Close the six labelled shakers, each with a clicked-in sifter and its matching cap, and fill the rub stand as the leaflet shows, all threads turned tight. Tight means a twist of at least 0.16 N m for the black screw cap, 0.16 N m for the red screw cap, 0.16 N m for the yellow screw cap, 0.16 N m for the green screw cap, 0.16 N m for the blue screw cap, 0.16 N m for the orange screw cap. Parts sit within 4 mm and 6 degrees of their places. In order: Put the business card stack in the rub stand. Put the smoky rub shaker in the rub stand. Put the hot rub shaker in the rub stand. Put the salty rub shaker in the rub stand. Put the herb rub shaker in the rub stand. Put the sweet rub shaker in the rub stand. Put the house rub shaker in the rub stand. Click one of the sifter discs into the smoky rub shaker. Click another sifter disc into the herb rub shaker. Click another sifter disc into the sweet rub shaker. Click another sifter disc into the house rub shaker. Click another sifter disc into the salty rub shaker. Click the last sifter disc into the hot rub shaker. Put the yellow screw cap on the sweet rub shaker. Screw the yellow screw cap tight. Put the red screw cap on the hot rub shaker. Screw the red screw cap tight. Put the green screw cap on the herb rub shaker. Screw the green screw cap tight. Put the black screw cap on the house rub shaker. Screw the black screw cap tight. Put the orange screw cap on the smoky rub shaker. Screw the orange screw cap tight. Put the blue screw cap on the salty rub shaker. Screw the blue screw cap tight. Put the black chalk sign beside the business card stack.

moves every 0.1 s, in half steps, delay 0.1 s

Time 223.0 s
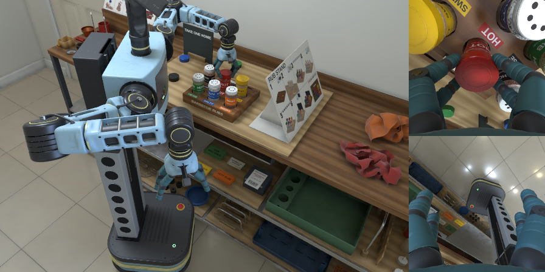C542 R490677396500600500403500477112t519434631i519566631m481566631r481434631e414630393 L531704587501600500400501504038t520526630i519473630m481472631r481528630e469650632

hold
hold
hold
hold
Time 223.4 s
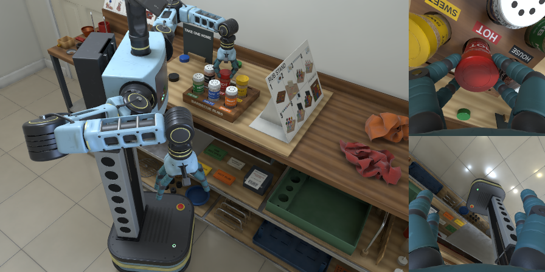C542 R490677396500600500403500477112t519434631i519566631m481566631r481434631e414630393 L531704587501600500401501510038t520526630i519472631m481472631r481528630e469650632

Lt499479493i500534486m500534486r500466486
Lt500493498i500512497m500512497r500488497
Lt500501500i500499500m500499500r500501500
Lt500503500i500497500m500497500r500503500
Lt500504500i500497500m500496500r500504500
Li500498500
L499502502i500498500
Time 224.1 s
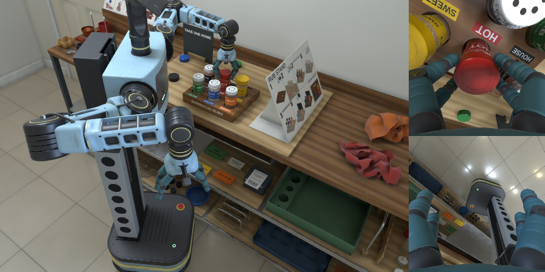C542 R490677396500600500403500477112t519434631i519566631m481566631r481434631e414630393 L531706587500600500401500511046t520530629i519469630m481468631r481532630e470650632

Lt499501500i500499500r500500501
L497494501t499506501i500494500m500495500r500504500
L499470502t499508501i500493500m500493500r500506500
L500440504500496500500r500506500
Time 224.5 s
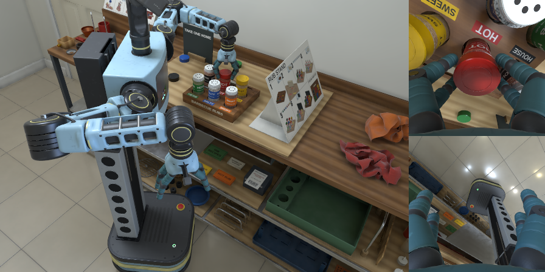C542 R490677396500600500403500477112t519434631i519566631m481566631r481434631e414630393 L531705587500600500401500511055t519536630i519464631m481464631r481535630e469650632

L503414515500466500500i500496501
L507400530500432500500
L515404555500404500500t500501501m500499501
L521416578500388500500i500499500
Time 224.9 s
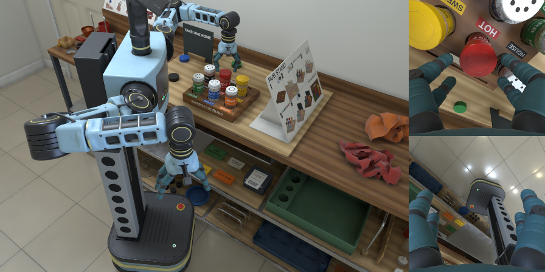C542 R490677396500600500403500477112t519434631i519566631m481566631r481434631e414630393 L532693590501600500400501491062t519539630i519460631m481461630r481539631e469649632

L528436600500382500500
L530452612500380500500
L533468620502380501500
L533480625502380501500
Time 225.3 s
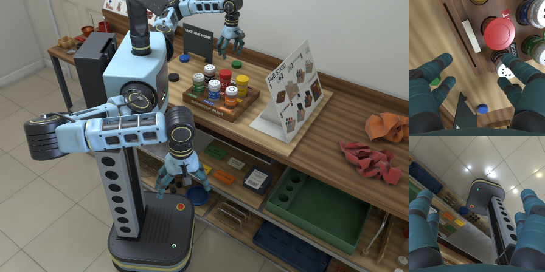C542 R490677396500600500403500477112t519434631i519566631m481566631r481434631e414630393 L537682607500600500430500428064t519540631i519460631m481460631r481539631e468649632

L535490626503380499500
L534498627503380499500
L534508627503380499500
L535516626503380499500
